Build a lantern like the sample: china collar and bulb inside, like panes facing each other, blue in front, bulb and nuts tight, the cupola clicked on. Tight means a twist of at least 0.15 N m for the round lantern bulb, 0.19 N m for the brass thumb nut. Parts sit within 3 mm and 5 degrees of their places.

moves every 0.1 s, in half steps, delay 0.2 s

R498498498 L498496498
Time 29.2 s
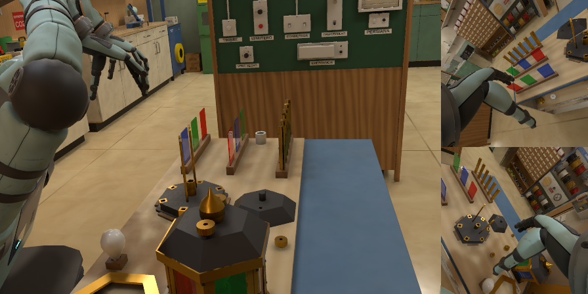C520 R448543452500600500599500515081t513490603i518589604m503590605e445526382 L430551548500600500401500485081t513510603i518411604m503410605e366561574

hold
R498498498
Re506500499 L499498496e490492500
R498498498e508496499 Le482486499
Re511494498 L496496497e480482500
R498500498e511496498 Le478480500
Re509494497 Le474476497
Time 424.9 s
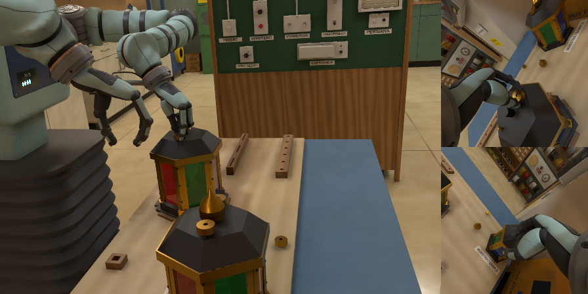C520 R461550404500600500600500496028t513519604i518559605m503559605e376489368 L472572469500600500415500552003t501472605i524450606m505463559e470522554

L498496502t501505500i499495500
Lt508508500i491492499
Lt514508500i487493500
Lt513504500i488496500
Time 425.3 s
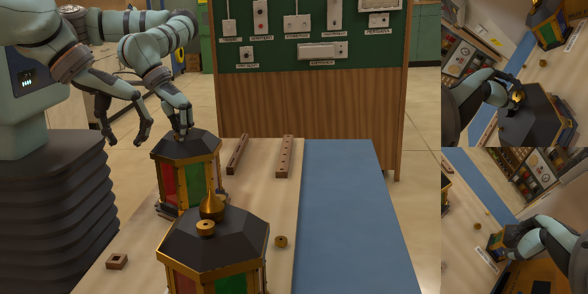C520 R461550404500600500600500496028t513519604i518559605m503559605e376489368 L472572469500600500415500552007t498474605i526446606m505463560e470522554

Lt508499499i493502499
Lt504493499i498508499
Lt502490498i501511498
Lt499491499i501510499
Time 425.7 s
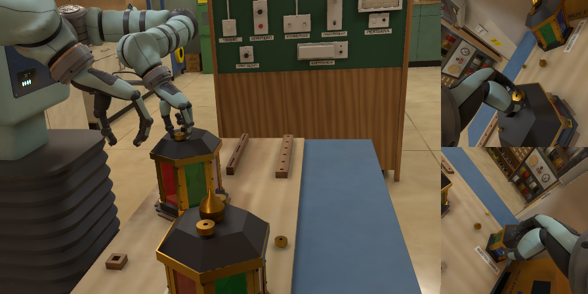C520 R461550404500600500600500496028t513519604i518559605m503559605e376489368 L472572469500600500415500552013t512478604i513442605m505463559e470522554

Lt498491498
Lt497491498i502508498
Lt497491498i504509498
Lt496490498i505509497
Lt495489498i505510497
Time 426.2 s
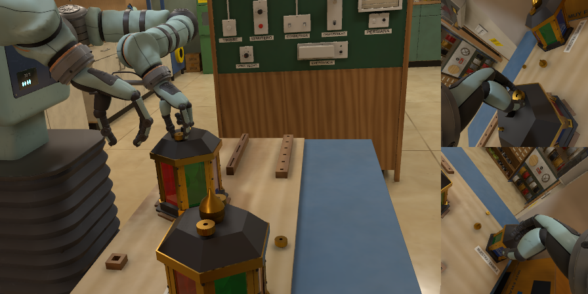C520 R461550404500600500600500496028t513519604i518559605m503559605e376489368 L472572469500600500415500552009t511476605i513445606m505463559e470521554

Lt495488499i504511498
Lt496487499i503511498
Li501511498
Lt494495499i503503500
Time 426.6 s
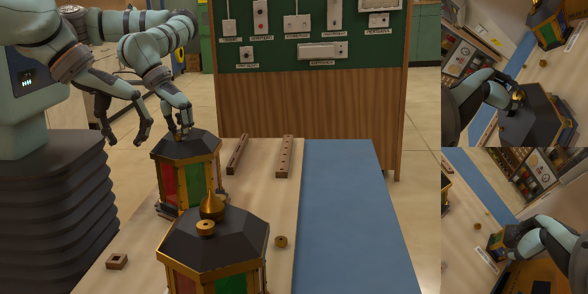C520 R461550404500600500600500496028t513519604i518559605m503559605e376489368 L472571469500600500414500552007t506475606i521447606m505463559e470521554

Lt493498498i504500499
Lt493499498i504498499
L501496504t498502499i501496499
Lt505506500i495493500
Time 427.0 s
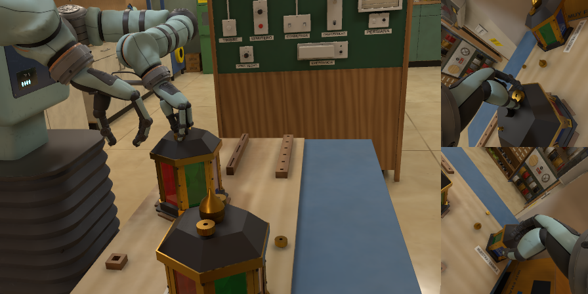C520 R461550404500600500600500496028t513519604i518559605m503559605e376489368 L472572469500600500415500552004t499473605i526449606m505463559e470521554

Lt512508500i488492500
Lt514507500i486494500
Lt510502500i491499500
Lt505495499i496506499
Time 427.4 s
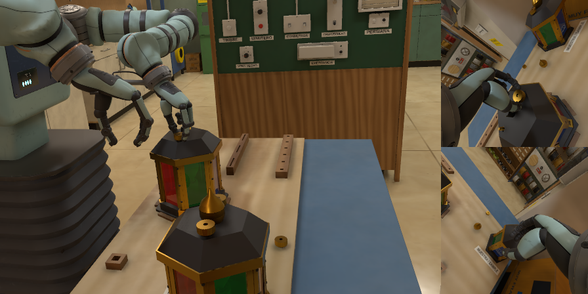C520 R461550404500600500600500496028t513519604i518559605m503559605e376489368 L472571469500600500415500552013t505478605i519441605m505463559e470521554

Lt502490499i500511499
Lt501489499i501511499
Lt498491498m500500501
Lt498491498i502509498
